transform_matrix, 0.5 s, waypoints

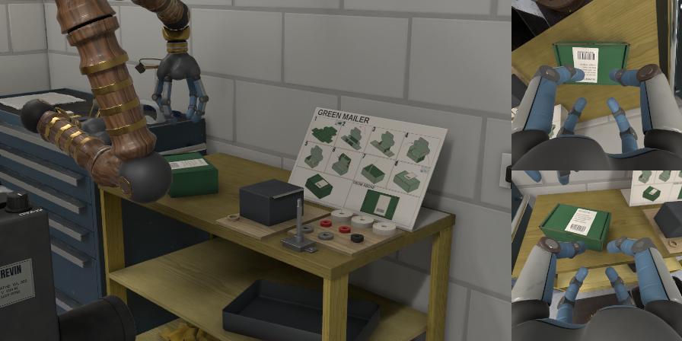R 447 -18 124, 82 -26 -50, -55 -56 -61, 60, tips 0 -40 179, 40 0 179, 0 40 179, -40 0 179. L 659 8 203, 0 -4 -100, -20 98 -4, 70, tips 0 45 179, 44 0 179, 0 -45 179, -45 0 179. Base. Camera -746 -1324 573, 77 58 -27, 60 -80 0
right matrix: 0.121 -0.555 0.823 0.447 -0.783 -0.563 -0.264 -0.018 0.610 -0.613 -0.503 0.124; gripper: 0.060; thumb: 0.000 -0.040 0.179; index: 0.040 0.000 0.179; middle: 0.000 0.040 0.179; ring: -0.040 0.000 0.179
left matrix: -0.979 -0.202 -0.001 0.659 -0.202 0.979 -0.036 0.008 0.008 -0.036 -0.999 0.203; gripper: 0.070; thumb: 0.000 0.045 0.179; index: 0.044 0.000 0.179; middle: 0.000 -0.045 0.179; ring: -0.045 0.000 0.179
base: 0.000 0.000 0.000

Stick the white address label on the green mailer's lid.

done
